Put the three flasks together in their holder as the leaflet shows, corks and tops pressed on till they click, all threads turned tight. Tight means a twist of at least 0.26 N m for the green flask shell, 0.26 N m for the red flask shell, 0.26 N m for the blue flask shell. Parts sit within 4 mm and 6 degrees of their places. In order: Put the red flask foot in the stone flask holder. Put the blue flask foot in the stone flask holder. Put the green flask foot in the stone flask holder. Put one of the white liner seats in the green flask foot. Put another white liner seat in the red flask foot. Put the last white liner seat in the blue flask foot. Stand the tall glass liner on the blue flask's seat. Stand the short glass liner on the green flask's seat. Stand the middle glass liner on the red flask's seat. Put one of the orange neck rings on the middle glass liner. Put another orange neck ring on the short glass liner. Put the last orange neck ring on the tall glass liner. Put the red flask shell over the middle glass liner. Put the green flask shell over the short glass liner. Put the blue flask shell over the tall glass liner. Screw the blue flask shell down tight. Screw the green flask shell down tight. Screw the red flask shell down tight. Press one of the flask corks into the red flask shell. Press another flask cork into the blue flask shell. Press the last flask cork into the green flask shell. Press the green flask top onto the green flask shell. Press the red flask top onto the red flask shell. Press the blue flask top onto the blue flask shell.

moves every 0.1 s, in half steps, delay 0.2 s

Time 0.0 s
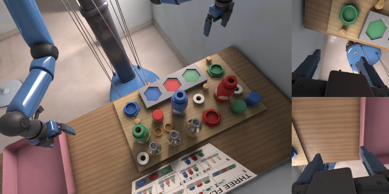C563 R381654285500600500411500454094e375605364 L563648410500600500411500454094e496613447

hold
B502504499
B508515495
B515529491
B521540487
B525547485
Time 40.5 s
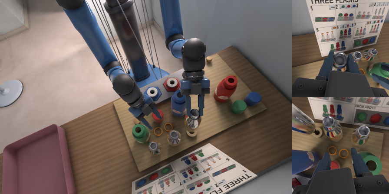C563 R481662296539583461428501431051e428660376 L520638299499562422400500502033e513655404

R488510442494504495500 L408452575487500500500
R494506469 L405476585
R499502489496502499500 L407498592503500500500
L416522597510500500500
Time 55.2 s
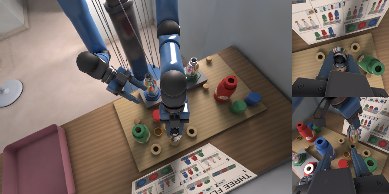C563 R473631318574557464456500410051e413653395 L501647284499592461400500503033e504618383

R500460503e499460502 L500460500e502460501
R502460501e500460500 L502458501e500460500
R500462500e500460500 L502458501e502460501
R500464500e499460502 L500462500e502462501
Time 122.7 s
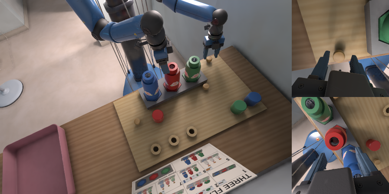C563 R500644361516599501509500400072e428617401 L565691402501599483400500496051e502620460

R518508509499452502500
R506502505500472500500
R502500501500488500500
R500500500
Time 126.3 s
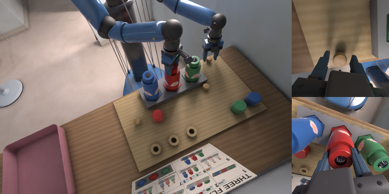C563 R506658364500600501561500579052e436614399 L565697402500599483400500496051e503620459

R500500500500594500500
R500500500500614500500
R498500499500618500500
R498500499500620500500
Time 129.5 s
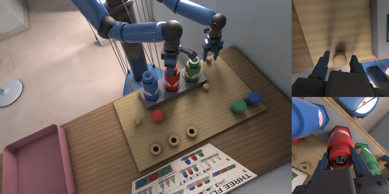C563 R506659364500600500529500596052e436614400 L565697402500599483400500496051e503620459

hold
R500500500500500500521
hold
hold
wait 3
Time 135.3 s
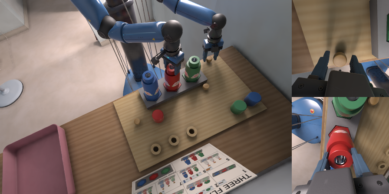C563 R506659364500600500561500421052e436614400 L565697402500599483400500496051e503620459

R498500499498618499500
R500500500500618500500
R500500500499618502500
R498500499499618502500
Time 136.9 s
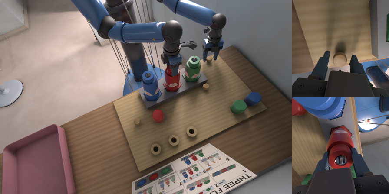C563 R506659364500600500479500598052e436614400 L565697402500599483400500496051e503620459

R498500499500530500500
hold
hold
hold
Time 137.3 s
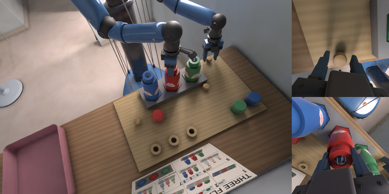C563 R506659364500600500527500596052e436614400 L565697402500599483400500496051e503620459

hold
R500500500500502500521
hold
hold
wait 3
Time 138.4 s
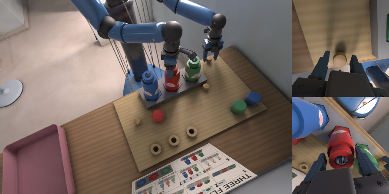C563 R506659364500600500528500596073e436614400 L565697402500599483400500496051e503620459

R500498500500394500500
R500500500500390500500
R500500500500390500500
R499500502500390500500
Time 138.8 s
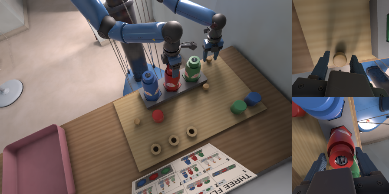C563 R506659363500600500461500592073e436614400 L565697402500599483400500496051e503620459

R499498502500390500500
R500498500500390500500
R500498500500404500500
R500500500500432500500
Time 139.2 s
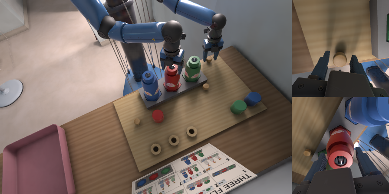C563 R506659364500600500409500542073e436614400 L565697402500599483400500496051e503620459

R500500500500460500500
R500500500500484500500
hold
hold
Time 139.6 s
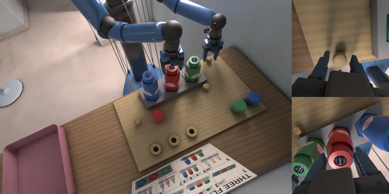C563 R506659364500600500402500481073e436614400 L565697402500599483400500496051e503620459

R500498500500500500475
hold
R500500500
hold
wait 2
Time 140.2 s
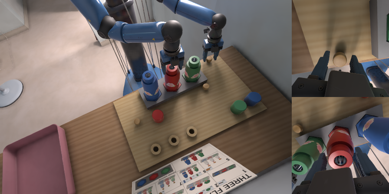C563 R506659363500600500403500477071e436614400 L565697402500599483400500496051e503620459

hold
R500500500500500500495
R500500500500516500500
R499500502500542500500
R499500502500572500500
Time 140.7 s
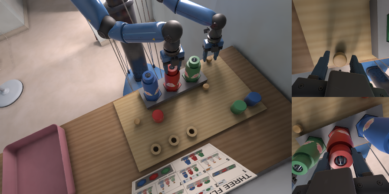C563 R506659363500600500403500477052e436614400 L565697402500599483400500496051e503620459

R498500499500598500505
R498500499500612500500
R500500500500614500500
R500500500500614500500
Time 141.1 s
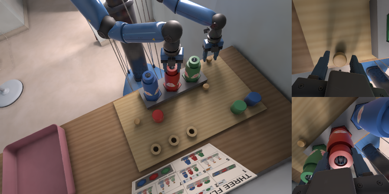C563 R506659363500600500403500525052e436614400 L565697402500599483400500496051e503620459

R500500500500614500500
R500500500500614500500
R500500500500618500500
R500500500500600500500
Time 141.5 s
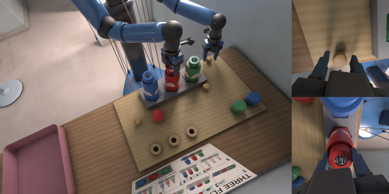C563 R506659364500600500452500588053e436614400 L565697402500599483400500496051e503620459

R500500500500572500504
R501500498500546500500
hold
hold
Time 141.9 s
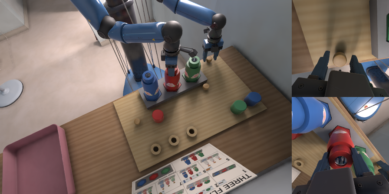C563 R506659364500600500515500599053e436614400 L565697402501599483400500496051e503620459

hold
hold
hold
R500500500500502500521
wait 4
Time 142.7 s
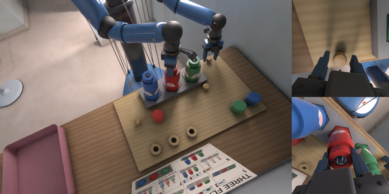C563 R506659364500600500528500596052e436614400 L565697402501599483400500496051e503620459

hold
hold
hold
R500498500500486500500
R500498500500458500500
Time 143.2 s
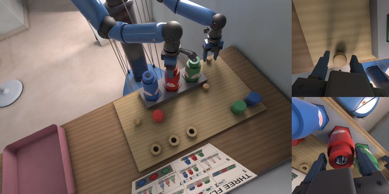C563 R506659363500600501529500596073e436614400 L565697402500599483400500496051e503620459

R500500500500430500500
R499500502500408500500
R499500502500394500500
R500498500500390500500
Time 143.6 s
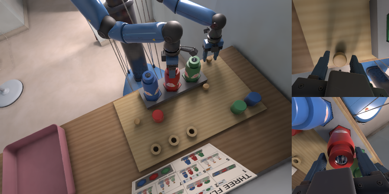C563 R506659363500600500500500600073e436614399 L565697402500599483400500496051e503620459

R500498500500390500500
R500500500500390500500
R500500500500390500500
R500498500500390500500
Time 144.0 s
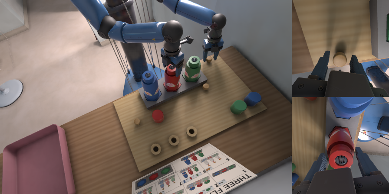C563 R506659364499600500427500568073e436614400 L565697402500599483400500496051e503620459

R500498500500404500500
R500500500500430500500
R500500500500460500500
R498500499500484500500
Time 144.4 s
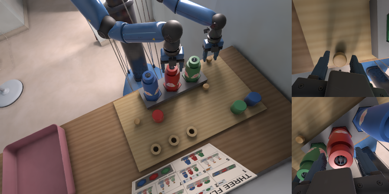C563 R506659364500600500400500503073e436614400 L565697402500599483400500496051e503620459

hold
hold
hold
R500498503500500500475
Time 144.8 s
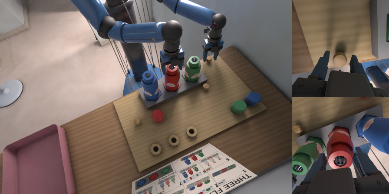C563 R506659363500600500403500477073e436614400 L565697402500599483400500496051e503620459

hold
R500500500
hold
hold
hold
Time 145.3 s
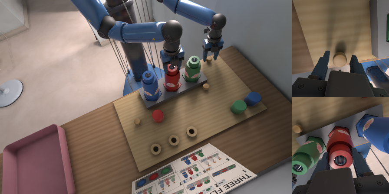C563 R506659364500600500403500477054e436614400 L565697402500599483400500496051e503620459

R500500500500516500500
R500500500500542500495
R500500500500570500500
R498500499500596500500
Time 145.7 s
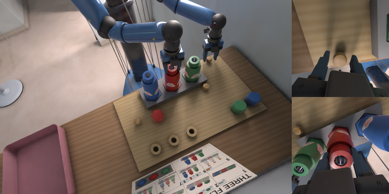C563 R506659364500600500402500482053e436614400 L565697402500599483400500496051e503620459

R499500502500612500500
R499500502500614500500
R500500500500614500500
R500500500500614500500
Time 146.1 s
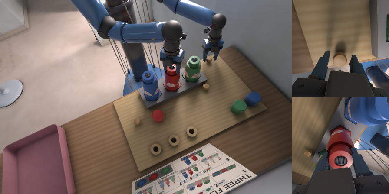C563 R506659364500600500415500553053e436614400 L565697402500599483400500496051e503620459

R500500500500614500500
R500500500500616500500
R500500500500600500500
R498500499500574500500
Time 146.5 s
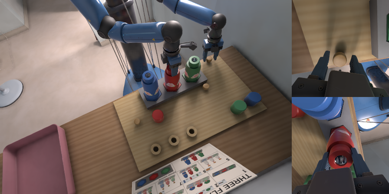C563 R506659364500600500483500598052e436614400 L565697402501599483400500496051e503620459

R498500499500546500500
R501500498500520500500
hold
hold
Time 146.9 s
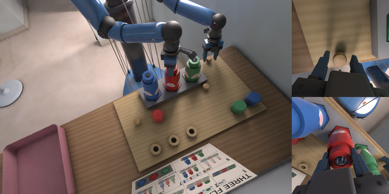C563 R506659364500600500528500596052e436614400 L565697402501599483400500496051e503620459

R500500500500502500520 L500500500500500500467
hold
hold
hold
hold
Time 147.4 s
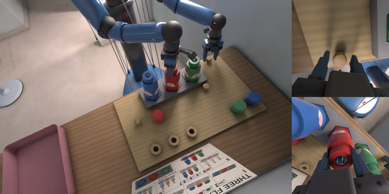C563 R506659364500600500529500596053e436614400 L565697402501599483400500496051e503620459

hold
hold
hold
R500490500 L498490499
R500474500 L496472499
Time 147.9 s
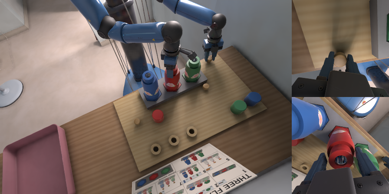C563 R506659364500600500529500596072e436614400 L565697402501599483400500496031e503620459

R500462500500490500500 L485448496498500499500
R500460500500474500500 L470426489
R502466491500450500480 L454408484497500500500
R506474477500424500500 L445396479496502502500
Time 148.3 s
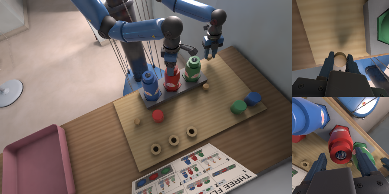C563 R506653363500600500524500597072e437614399 L563689401501598482400501496031e501620461

R512480453500412500500 L439392474496502502500
R515484427500410500500 L435394468496502502500
R511488406500412500500 L432400463
R499494393499414502500 L424406457497502503500
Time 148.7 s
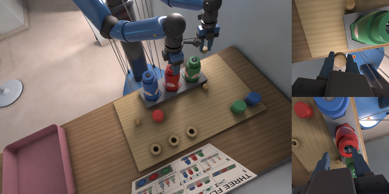C563 R508648356500600500468500595052e440612396 L551666397501598480400501497031e497620466

R478502390496418502500 L417418446
R456510392496420502500 L411432438497502500500
R433520402495426503500 L406450432500504500500
R416530417490432502500 L404470422
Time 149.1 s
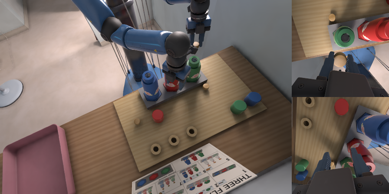C563 R506648333499600499418500557052e446606384 L534647386501598478400500498031e501620466

R407542437489438501500 L408490420503502503500
R402552452486446501500 L417506425506502502500
R401562464483452502500 L434512439504502501500
R404568476482458501500 L454512458504502501500
